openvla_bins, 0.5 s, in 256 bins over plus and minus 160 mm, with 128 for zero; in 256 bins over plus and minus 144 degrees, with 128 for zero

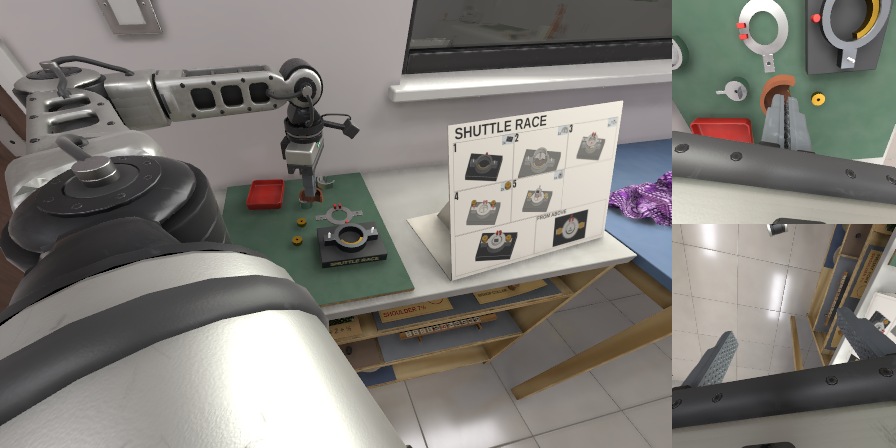R 299 73 37, 0 71 70, -57 -58 58, 110. L -56 -75 548, 1 71 70, -15 69 -71, 3. Base. Head 55 45. Camera 450, 0 -71 -70

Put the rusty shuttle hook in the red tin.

128 128 128 128 128 128 255 52 85 172 128 140 141 0 128 128 128 128 128
